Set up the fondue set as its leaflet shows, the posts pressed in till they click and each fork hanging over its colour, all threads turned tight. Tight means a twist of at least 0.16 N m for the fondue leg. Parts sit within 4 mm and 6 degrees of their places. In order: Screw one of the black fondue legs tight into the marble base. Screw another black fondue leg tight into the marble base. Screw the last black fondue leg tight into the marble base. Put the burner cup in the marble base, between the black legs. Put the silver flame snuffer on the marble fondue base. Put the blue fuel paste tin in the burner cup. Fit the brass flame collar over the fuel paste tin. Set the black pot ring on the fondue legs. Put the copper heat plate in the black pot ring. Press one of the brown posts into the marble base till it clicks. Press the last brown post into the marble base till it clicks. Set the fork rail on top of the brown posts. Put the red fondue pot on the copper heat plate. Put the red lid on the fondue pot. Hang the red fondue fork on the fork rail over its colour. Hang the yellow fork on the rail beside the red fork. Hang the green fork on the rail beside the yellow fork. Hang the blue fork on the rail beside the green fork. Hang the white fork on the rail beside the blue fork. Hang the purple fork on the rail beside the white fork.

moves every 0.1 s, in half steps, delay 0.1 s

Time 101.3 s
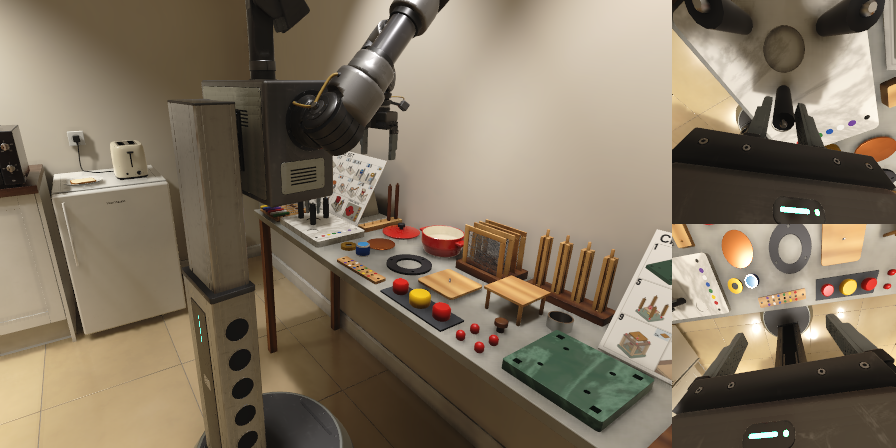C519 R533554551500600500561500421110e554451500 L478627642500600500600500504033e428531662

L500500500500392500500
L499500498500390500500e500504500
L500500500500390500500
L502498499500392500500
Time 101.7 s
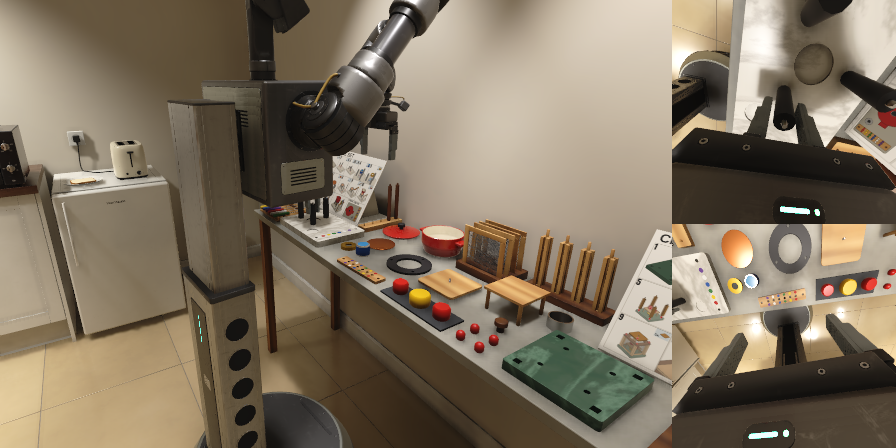C519 R533554551500600500561500421110e554451499 L478627642501600500567499574033e427532662

L500500500498388501500
L500500500497390499500
L500500500499390498500e497502499
L499500498500390500500
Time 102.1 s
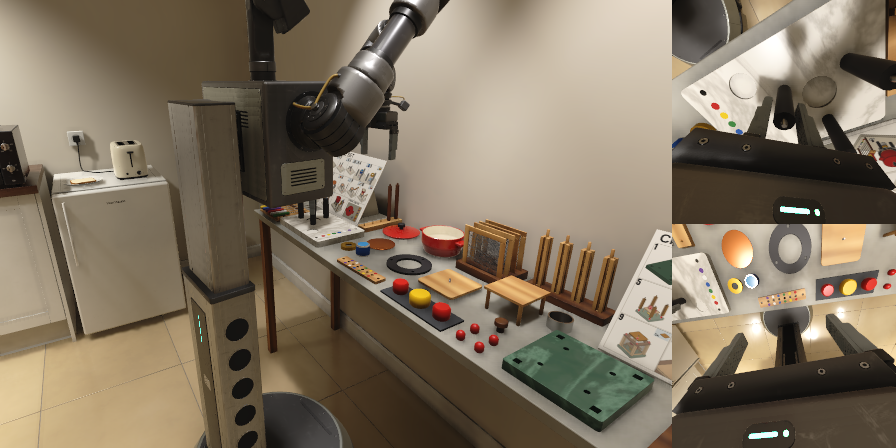C519 R533554551500600500561500421110e554451499 L478627642501600500492500600033e426534661

L502498499500390500500
L500500500498392501500
L500500500498396501500
L500500500500436500500
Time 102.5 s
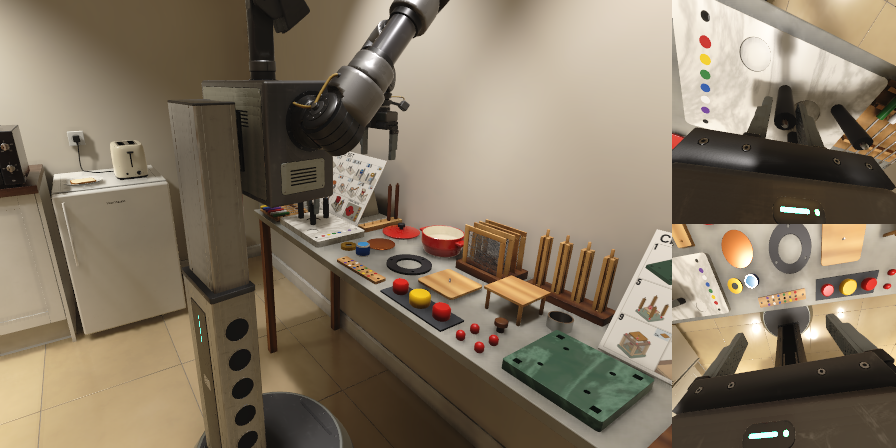C519 R533554551500600500561500421110e554451499 L478627642500600500423500564033e426535661

L500500500500476500500
hold
L499500498500500500500
hold
hold
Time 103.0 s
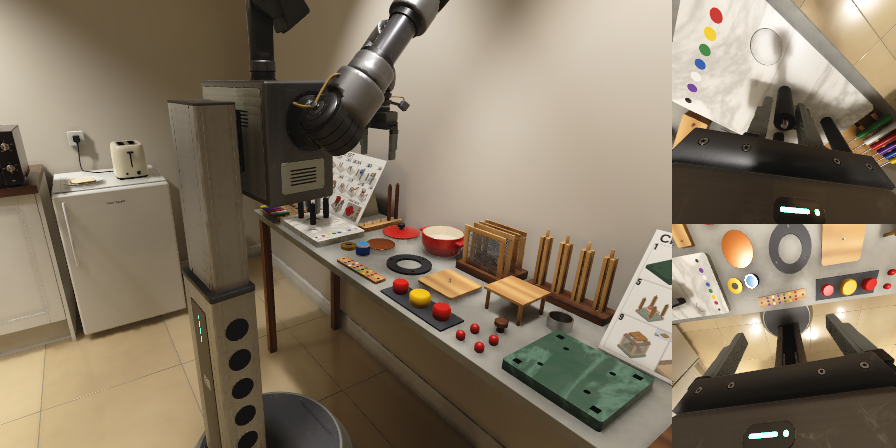C519 R533554551500600500561500421110e554451499 L478627642500600500417500555033e426536661

L500500500500520500467e503494501
L500500500500544500500
L502498499500572500500
L502498499500596500500
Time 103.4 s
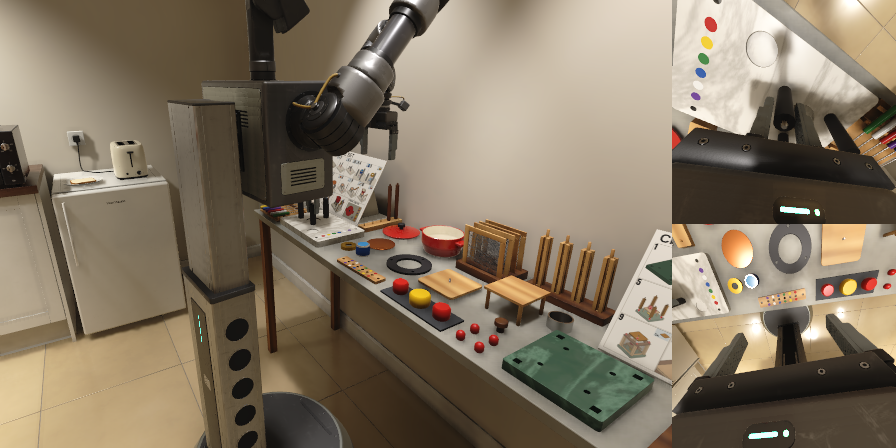C519 R533554551500600500561500421110e554451499 L478627642500600500430500572024e426535661

L502498499502608499500e501490502
L502498499502610499500
L502498499500610500500
L502498499502610499500e503490501
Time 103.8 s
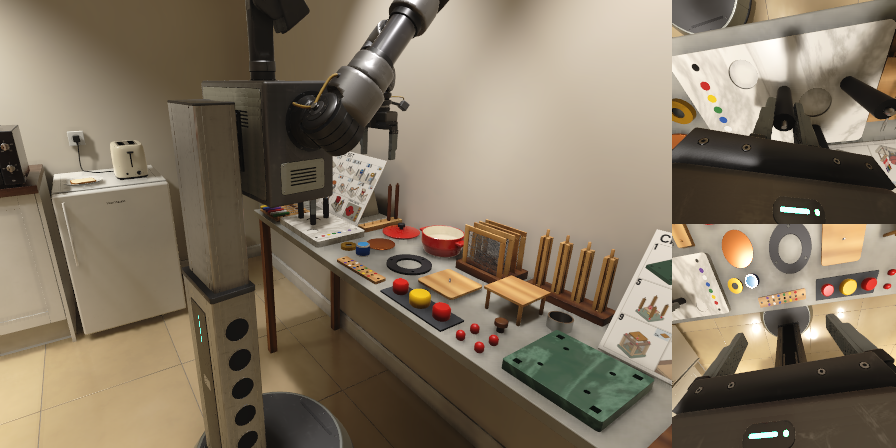C519 R533554551500600500561500421110e554451499 L478627642500600500501500600024e426534661

L502498499502610499500
L502498499502610499500
L502498499502610499500
L502498499502610499500e501490502
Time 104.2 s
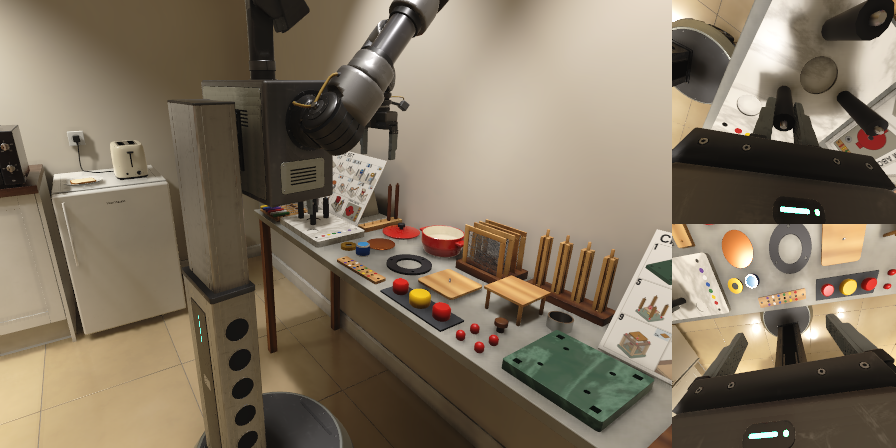C519 R533554551500600500561500421110e554451500 L478627642500600500573500569024e427532662

L502498499502610499500
L502498499502610499500
L502498499501610497500e503486501
L502498499501610497500
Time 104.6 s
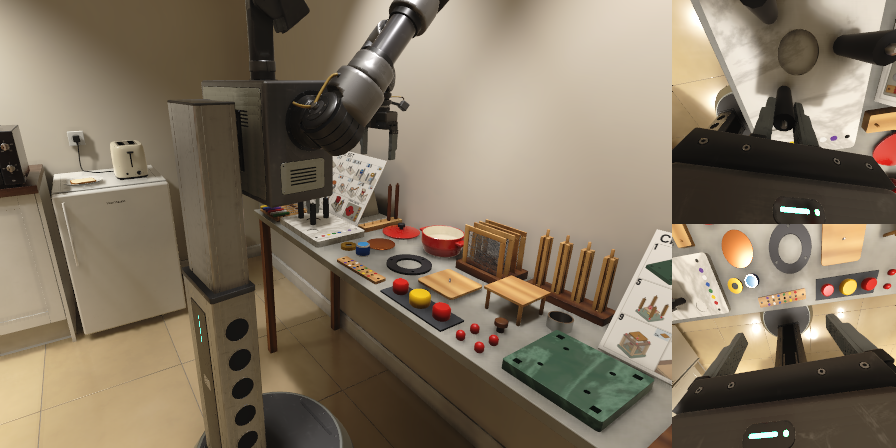C519 R533554551500600500561500421110e554451499 L478627642500600500600500494024e428530662

L502498499501608497500
L502498499501610497500
L502498499501610497500
L502498499501610497500e504488500
